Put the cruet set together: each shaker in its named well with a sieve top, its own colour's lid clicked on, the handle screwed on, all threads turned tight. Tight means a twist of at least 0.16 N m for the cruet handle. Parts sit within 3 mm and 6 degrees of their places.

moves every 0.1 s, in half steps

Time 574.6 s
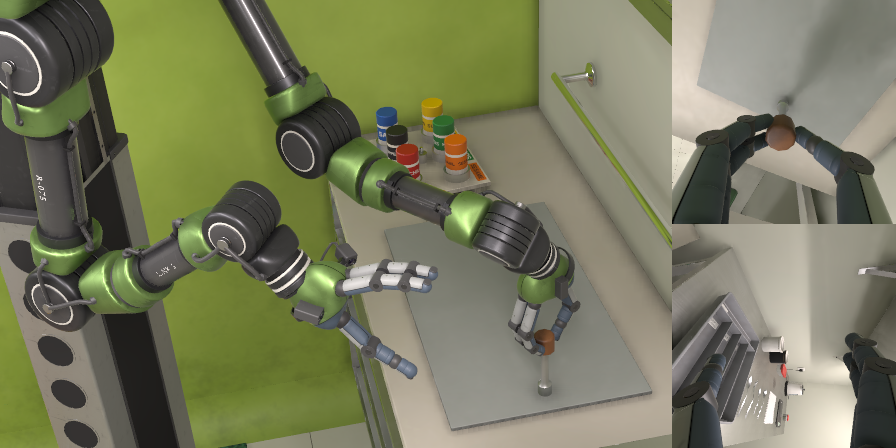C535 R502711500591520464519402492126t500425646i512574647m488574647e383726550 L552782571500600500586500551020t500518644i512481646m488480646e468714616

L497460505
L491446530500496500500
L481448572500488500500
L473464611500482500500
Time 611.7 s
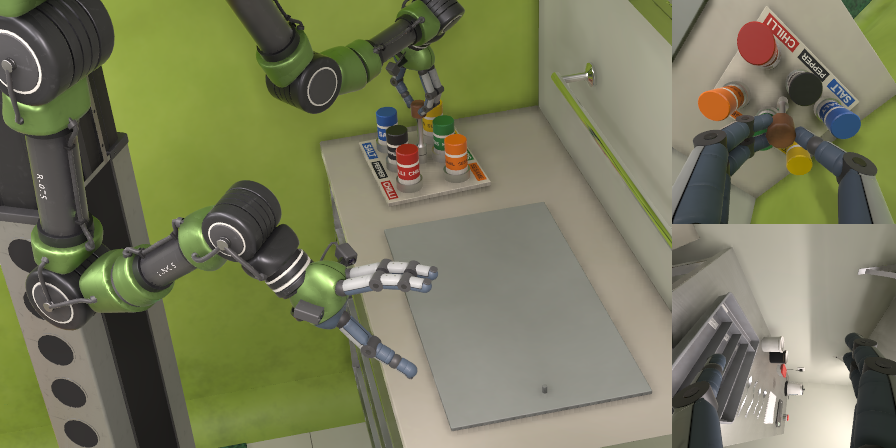C535 R502710500591520464519402492126t500425646i512574647m488574647e384726550 L514775748500600499433501574020t500518642i512480646m488481645e459719675

L497500498500642500500t500464477i500533484m500531485
L497500498503642500500t500463476i500534483m500533484
L495500497503642500500
L495498497504618498500t500479490i500518493m500517493
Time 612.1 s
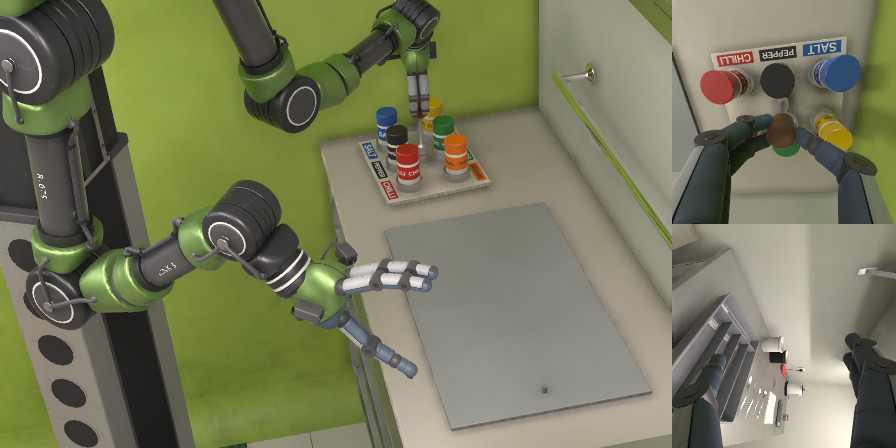C535 R502710500591520464519402492126t500425646i512574647m488574647e384726550 L515775748499600499509501600020t500518642i512480645m488481645e450723667

L494498498503576500500t500499500i500500501m500500501
L492498497501510498500t500501500i500498500m500498500
L491500499498442499500t500501500
L492502497498392499500
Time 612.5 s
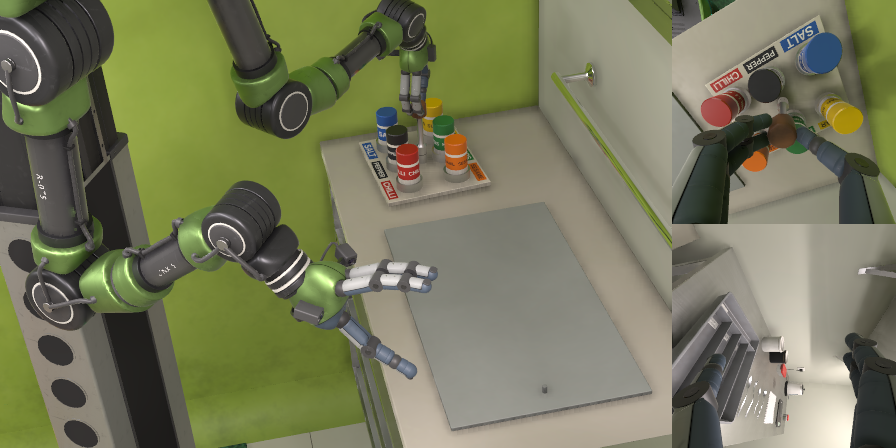C535 R502710500591520464519402492126t500425646i512574647m488574647e384726550 L515775748500600500529500596025t500521643i512479646m488479646e448724666

L496502499500366500500
L497500500503358500500t500498499
L497498500502356501500
L496498499502356501500t500497499
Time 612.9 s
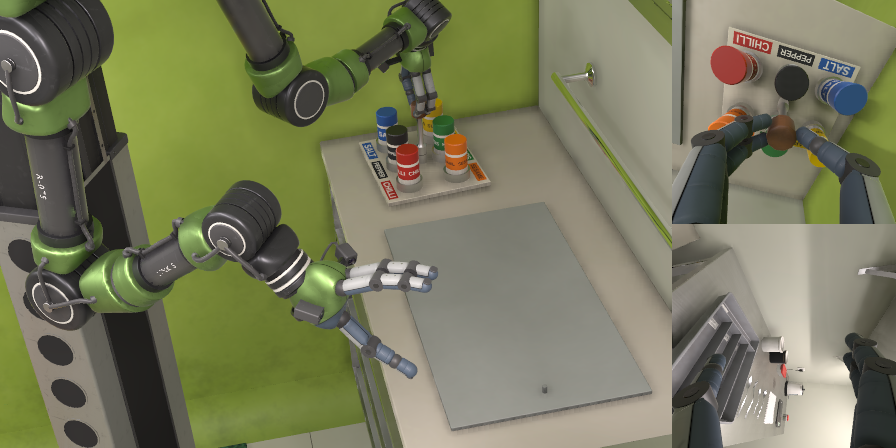C535 R502711500591520464519402492126t500425646i512574647m488574647e384726550 L514775748501600499453501588026t500521643i512478646m488478645e456721672

L495496497502356501500
L494498498502382501500t500497500i500505499m500504499
L494498498499426502500t500480492i500519493m500518494
L496498499499494502500t500466481i500531486m500531487
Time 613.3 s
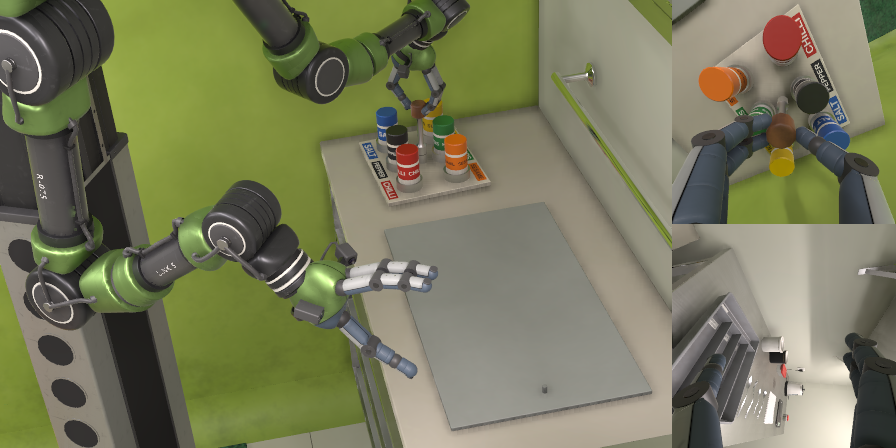C535 R502710500591520464519402492126t500425646i512574647m488574647e384726550 L514775748500600500407500537022t500519642i512479645m488479645e464715680

L497498500500560500500t500463476i500534483m500533484
L498498499500610500500t500463476i500535483m500534484
L498498499500634500500m500533484
L498498499500640500500
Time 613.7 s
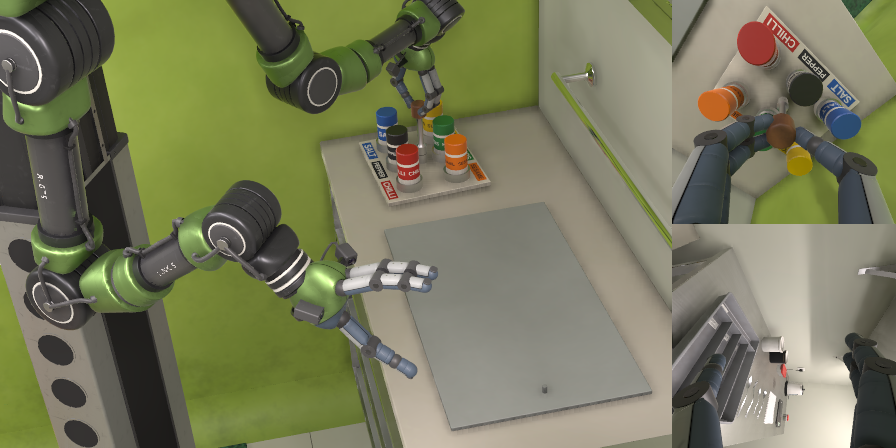C535 R502710500591520464519402492126t500425646i512574647m488574647e384726550 L514775748500600499433501574020t500518642i512481645m488481645e459719674

L497498498501642498500
L497498498503642500500
L495498497503642500500
L494498498503618500500t500479490i500519493m500518493
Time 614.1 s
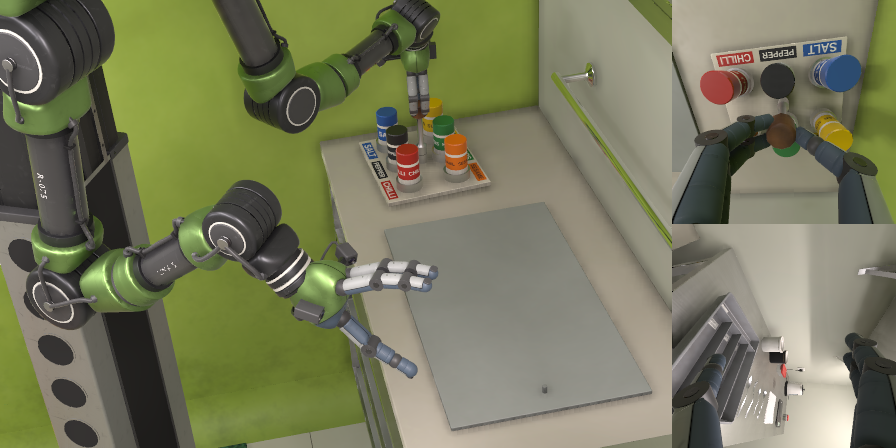C535 R502710500591520464519402492126t500425646i512574647m488574647e384726550 L515775748499600499509501600020t500518642i512481645m488481645e450723667

L494498498504576498500t500499500i500500501m500500501
L494498498501510498500t500501500i500499500m500499500
L492498497501442498500t500501500i500499500m500499500
L494500498498392499500
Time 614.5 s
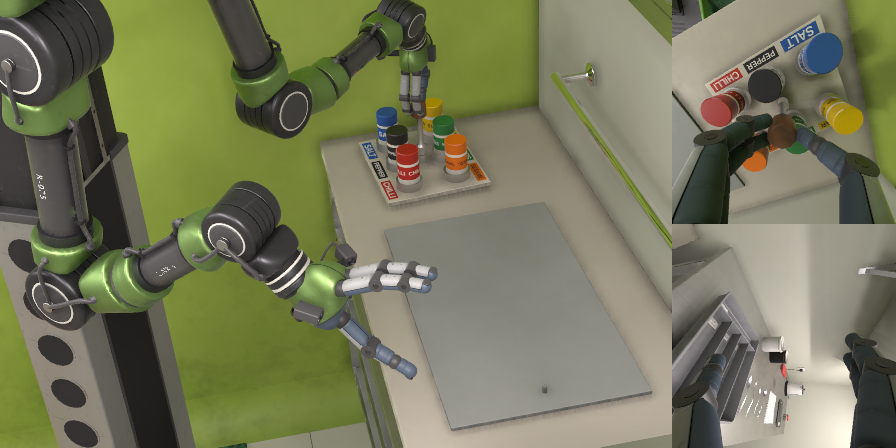C535 R502710499591520464519402492126t500425646i512574647m488574647e384726550 L515775748500600500529500596025t500521643i512479646m488479646e448724666

L494502498500366500500
L497500500500358500500t500498499
L496498499502356501500t500497499m500501499
L496498499502356501500
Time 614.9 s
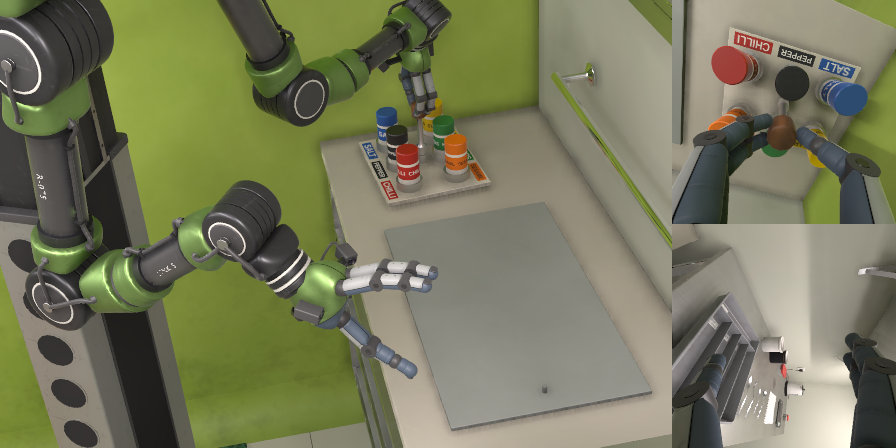C535 R502711500591520464519402492126t500425646i512574647m488574647e384726550 L514775748501600499452501588025t500521643i512479646m488478646e456721672

L496498499502356501500m500502499
L496498499502382501500t500498499i500500499
L494498498502426501500t500498499
L495498497499468502500m500503499
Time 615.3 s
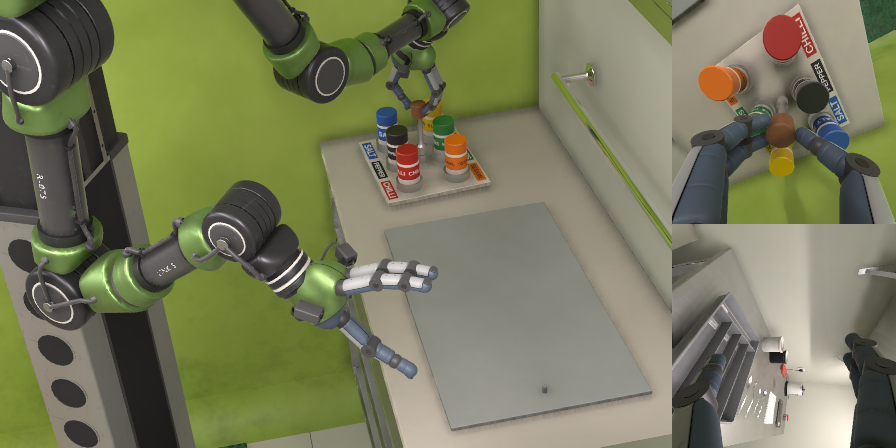C535 R502710500591520464519402492126t500425646i512574647m488574647e384726550 L514775748500600501407500536025t500520642i512477646m488478645e464715680

Lt500498499
Li500502499
Li500503499
Lt500499501i500504499m500504499
Lt500482494i500518495m500517495
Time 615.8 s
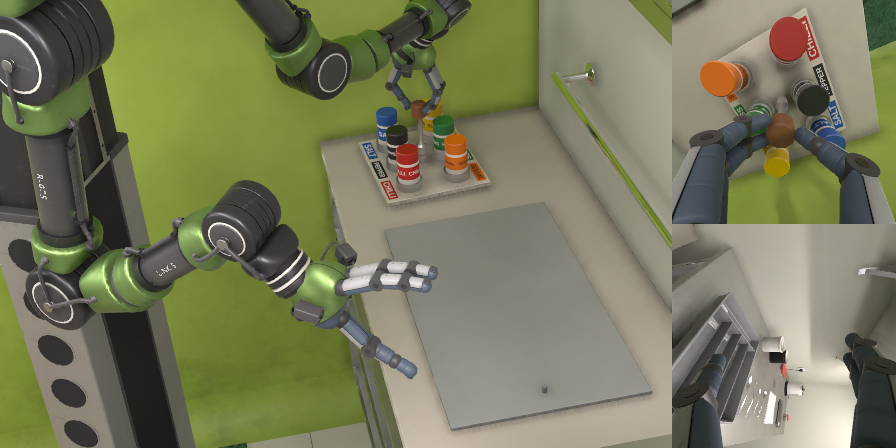C535 R502710500591520464519402492126t500425646i512574647m488574647e384726550 L514775748500600500405500533024t500520642i512478645m488479645e465715681

L496500499501510498500t500467482i500530487m500530487
L496500499501548498500t500463476i500533484m500533484
L497500500501592498500t500463475i500534483m500534483
L498498499500624500500t500464476
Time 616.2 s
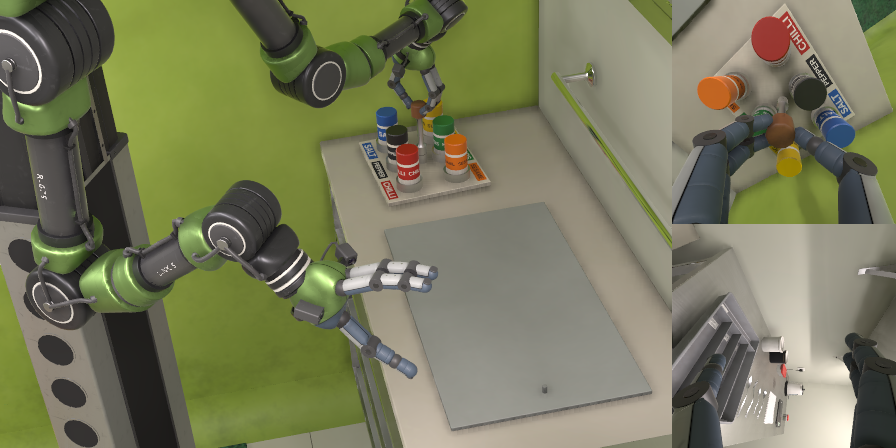C535 R502710500591520464519402492126t500425646i512574647m488574647e384726550 L514775748501600500420501560020t500517642i512480645m488480645e462717678

L498498499502638501500
L497498498502640501500
L497498498503642500500
L495498497503642500500
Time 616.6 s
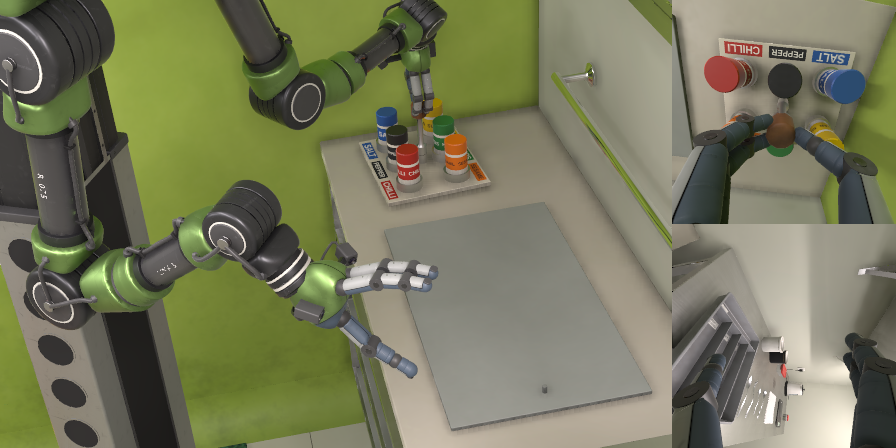C535 R502710500591520464519402492126t500425646i512574647m488574647e384726550 L515775749500600499489501599020t500517642i512480645m488481645e453722669

L495498497503634500500t500471484i500526489m500526489
L494498498503596500500t500489496i500509497m500509497
L494498498501546498500t500501500i500499500m500499500
L492498497501474498500t500501500i500499500m500499500
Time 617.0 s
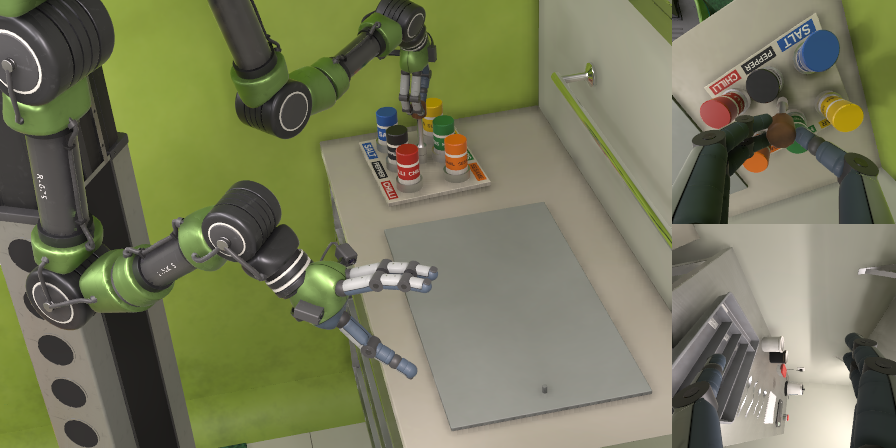C535 R502710500591520464519402492126t500425646i512574647m488574647e384726550 L515775748500600500538500592024t500520642i512479646m488479645e447724666

L492500497498414499500
L494500498498374499500
L496502499500360500500
L496500499502356501500t500497499
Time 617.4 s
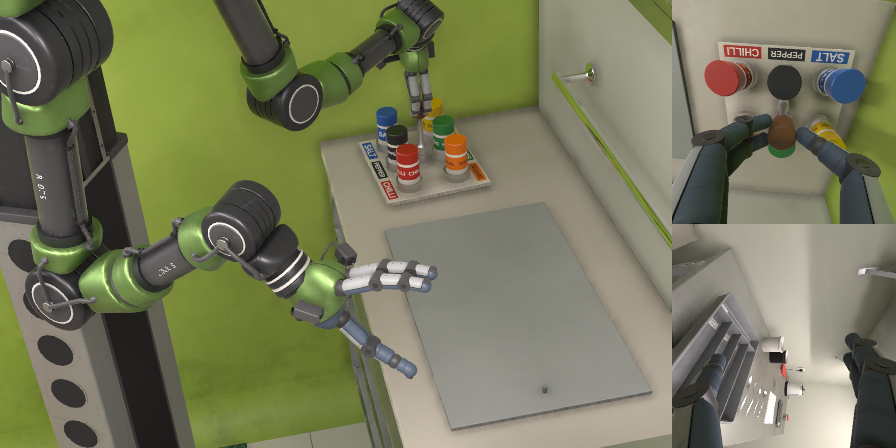C535 R502710500591520464519402492126t500425646i512574647m488574647e384726550 L514775748500600499472501596025t500521643i512479645m488478645e452722669

L496498499502356501500t500497499
L497498498502356501500m500502499
L496498499502364501500t500498501i500503500m500504500
L494498498500404503500t500481493i500518494m500518494
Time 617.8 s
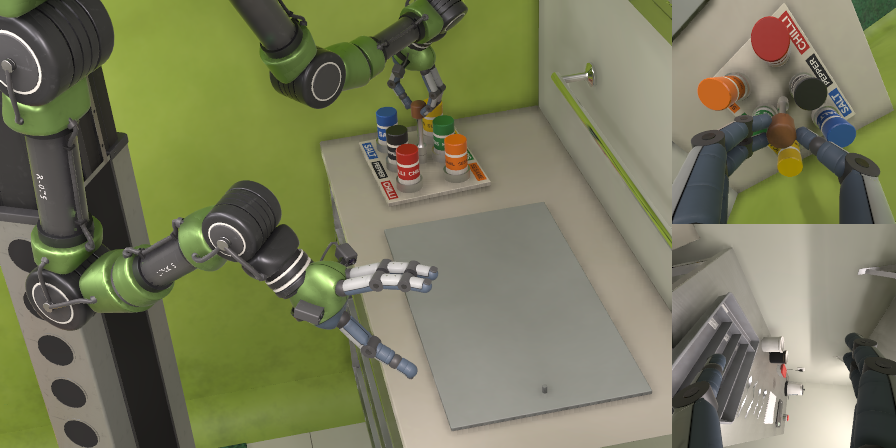C535 R502710500591520464519402492126t500425646i512574647m488574647e384726550 L514775748501600500411500545024t500520643i512479646m488479645e462717677

L494498498499458502500t500466481i500531486m500530487
L496498499500530500500t500463475i500535482m500533483
L497498498498586499500t500462475i500536481m500534483
L498498499500624500500t500463476i500536482
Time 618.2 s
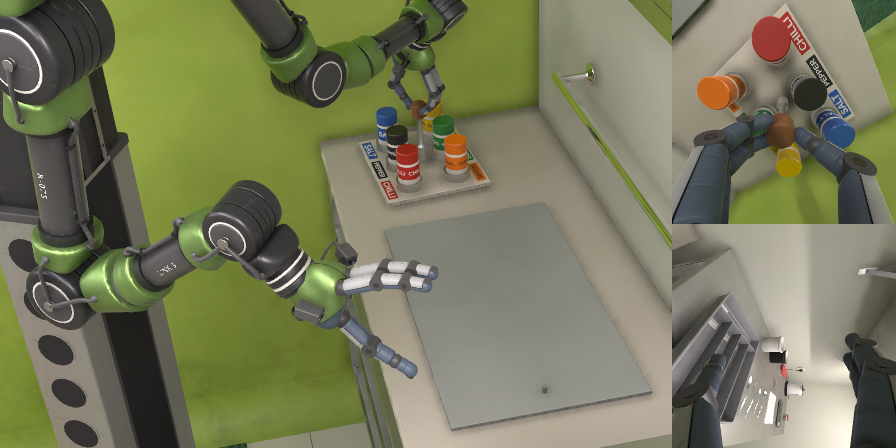C535 R502710500591520464519402492126t500425646i512574647m488574647e384726550 L514775748501600499419501559020t500517642i512480645m488481645e462717678

L498496499500638500500
L497498498502642501500
L497498498503644500500
L495496497503644500500
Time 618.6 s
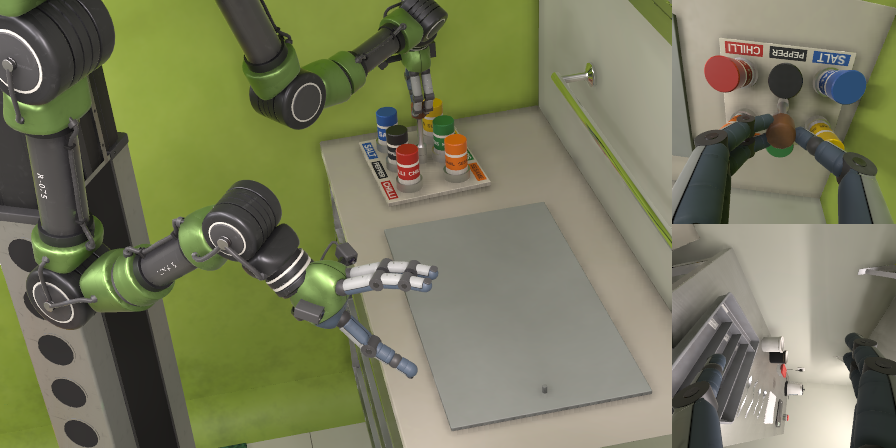C535 R502710500591520464519402492126t500425646i512574647m488574647e384726550 L515775748500600499488501599020t500518642i512481645m488481645e453722670

L495496497503636500500t500471484i500528488m500526489
L494496498504598498500t500489496i500510497m500509497
L494496498502546497500t500501500i500499500m500499500
L492498497501474498500t500501500i500498500m500498500
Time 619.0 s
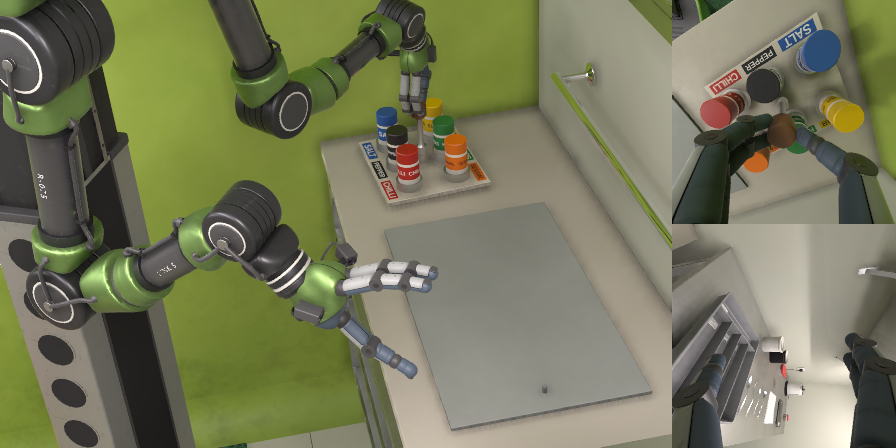C535 R502710500591520464519402492126t500425646i512574647m488574647e384726550 L515775748500600500538500593024t500520643i512480646m488480646e447724666

L494498498500416500500
L494500498500376500500t500499499
L496500499500360500500t500498499
L496500499503356500500
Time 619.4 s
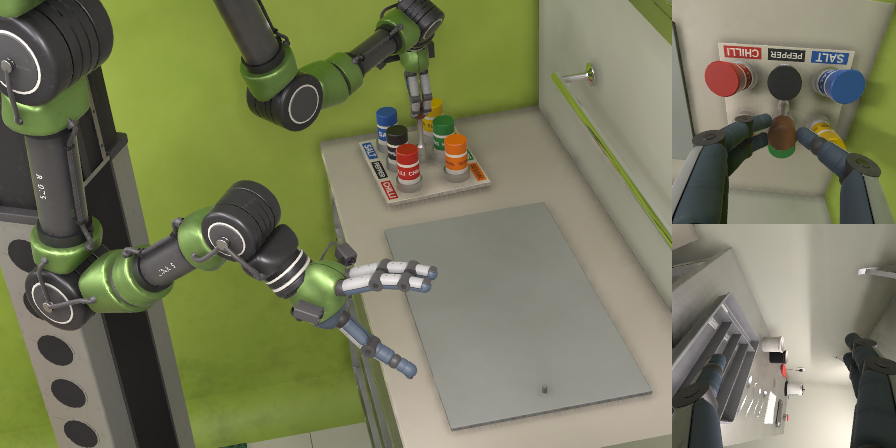C535 R502710500591520464519402492126t500425646i512574647m488574647e384726550 L514775748500600499472501596026t500521643i512479646m488478646e452722669

L497498500503356500500t500498499
L497498498502356501500t500498499m500502499
L496498499500364500500t500498499
L494498498499404502500
